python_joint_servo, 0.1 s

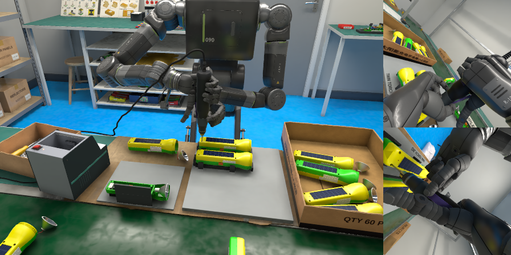R joints 43 40 -50 112 -87 25 52, 498 -5 976, 85 53 -7, -53 84 -10, 20, tips 120 -2 28, 20 36 83, 5 31 82, -14 37 82, -28 34 81. L joints 15 5 -65 105 110 77 -18, 442 -42 896, 87 -48 -5, -48 -88 1, 17, tips 17 -24 124, 19 -70 125, 6 -43 70, -10 -40 62, -21 -39 56. Torso joints 271. Camera 1252 2 1322, -86 -9 -50, -10 99 1
right.servo_j([0.744, 0.701, -0.881, 1.950, -1.518, 0.440, 0.904])
right.gripper.move(0.020)
right.move_thumb(0.120, -0.002, 0.028)
right.move_index(0.020, 0.036, 0.083)
right.move_middle(0.005, 0.031, 0.082)
right.move_ring(-0.014, 0.037, 0.082)
right.move_little(-0.028, 0.034, 0.081)
left.servo_j([0.269, 0.089, -1.126, 1.838, 1.920, 1.345, -0.311])
left.gripper.move(0.017)
left.move_thumb(0.017, -0.024, 0.124)
left.move_index(0.019, -0.070, 0.125)
left.move_middle(0.006, -0.043, 0.070)
left.move_ring(-0.010, -0.040, 0.062)
left.move_little(-0.021, -0.039, 0.056)
torso.move(0.271)

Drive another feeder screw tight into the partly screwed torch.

right.servo_j([0.707, 0.689, -0.875, 1.935, -1.485, 0.430, 0.821])
right.gripper.move(0.019)
right.move_index(0.020, 0.034, 0.076)
right.move_middle(0.005, 0.030, 0.077)
right.move_ring(-0.014, 0.038, 0.077)
right.move_little(-0.027, 0.032, 0.077)
left.servo_j([0.270, 0.092, -1.125, 1.838, 1.916, 1.342, -0.309])
left.gripper.move(0.003)
left.move_thumb(0.018, -0.053, 0.114)
left.move_index(0.021, -0.037, 0.112)
left.move_middle(0.007, -0.043, 0.067)
left.move_ring(-0.010, -0.040, 0.059)
left.move_little(-0.020, -0.040, 0.054)
